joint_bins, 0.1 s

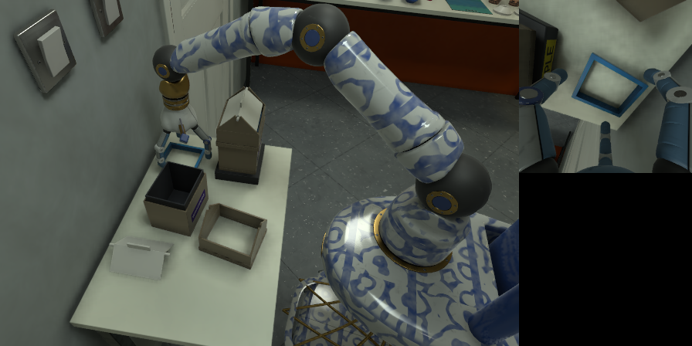R joints 22 55 20 66 -18 61 -6, 641 -108 41, 0 1 -100, 100 9 0, 121, tips 0 -68 147, 59 34 147, -59 34 147. Torso joints 472. Camera 290 451 656, 16 -66 -74, -95 -30 6

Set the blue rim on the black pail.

128 129 128 128 128 126 128 216 128 128 128 128 128 128 128 128 128 128
